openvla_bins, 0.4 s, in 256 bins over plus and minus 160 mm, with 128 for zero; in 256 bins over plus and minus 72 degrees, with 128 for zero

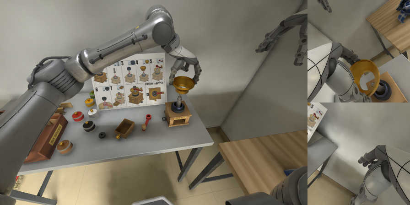R 415 -162 378, 0 74 67, -18 -66 73, 104, tips 9 -10 133, 25 112 135, 7 113 135, -11 113 131. L 124 -89 474, 1 73 68, -98 13 -13, 85, tips 11 -2 134, 26 -103 136, 7 -102 135, -11 -46 60. Base. Camera 490, 0 -74 -68

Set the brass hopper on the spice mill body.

128 128 128 128 128 128 255 128 128 128 128 128 128 128 128 128 128 128 128 127 164 159 128 128 128 171 128 128 128 128 128 128 128 128 128 128 128 128 128 128 128
